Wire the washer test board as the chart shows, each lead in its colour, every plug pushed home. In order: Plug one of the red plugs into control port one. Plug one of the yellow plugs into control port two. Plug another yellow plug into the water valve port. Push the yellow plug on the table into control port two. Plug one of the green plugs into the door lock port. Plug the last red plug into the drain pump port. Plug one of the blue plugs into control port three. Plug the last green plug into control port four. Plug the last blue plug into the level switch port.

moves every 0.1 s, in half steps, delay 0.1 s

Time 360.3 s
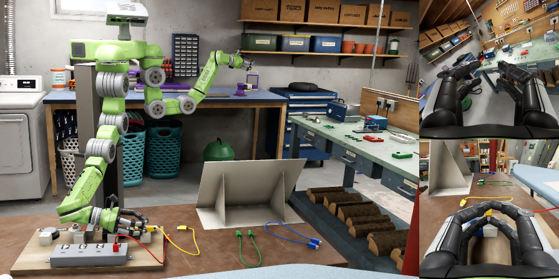C515 R445660553597523511512499401000t518499641i518509643m482507645r482491645e392614615 L556534825576510565553548430029t518523647i518477646m482477646r482523646e467590766

R496492498t500510494i500483491m500476486r500526486
R498490499t500503498i500492497m500485493r500517492
Rt500496501i500502501m500494497r500507497
Rt500494502i500507503m500499499r500503499
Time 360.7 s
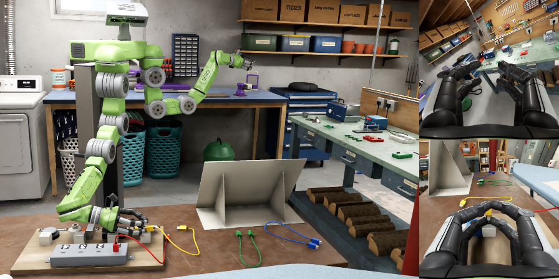C515 R445659553597523511512499401000t518497642i518510643m482507645r482491646e392613616 L556534823576510565553548430029t518523647i518477646m482477646r482523646e467590766

Rt500495502m500498499
R497498501t500503499i500496499m500490496r500510496
Rt500517491i500476487m500474485r500526485
Rt500527483i500462474m500462472r500539472
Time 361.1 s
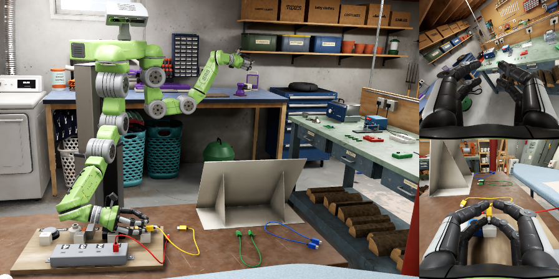C515 R444659553597523511512499401000t518498642i518509643m482508645r482491646e392613616 L556534824576510565553548430029t518523647i518477646m482477646r482523646e467590766

R499502502t500522485i500468477m500463473
R499508502t500515491i500476486m500470481r500531481
R497514501t500508495i500485492m500478488r500523488
R497516501t500501499i500494498m500487494r500513494
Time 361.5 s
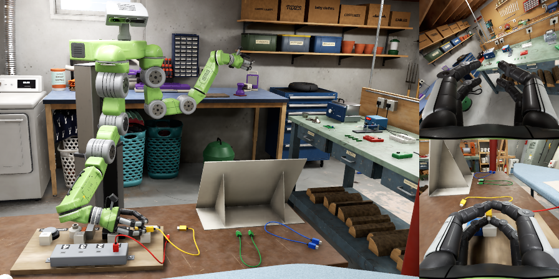C515 R445660553597523511512499401000t518499641i518509643m482507645r482491645e392613615 L555534824576510565553548430029t518523647i518477646m482477646r482523646e467590766

R499522502t500495502i500504502m500497499r500504499
R499526502t500494503i500506503m500498500r500502500
R499530502t500495502r500503499
Rt500507497i500490495m500485493r500515493
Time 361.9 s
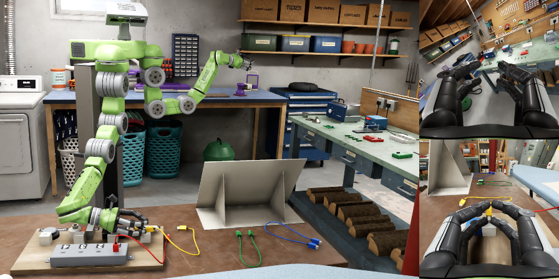C515 R444660553597522510511497401005t518494644i518514646m482509646r482490646e392614614 L555534825576510565553547430029t518523647i518477646m482477646r482523646e467590766

R500526504t500520488i500471483m500470481r500531482
R500516504t500528482i500462473m500461471r500540471
R501506503t500520488i500472482m500467477r500535477
R499496502t500512493i500480489m500474485r500527485
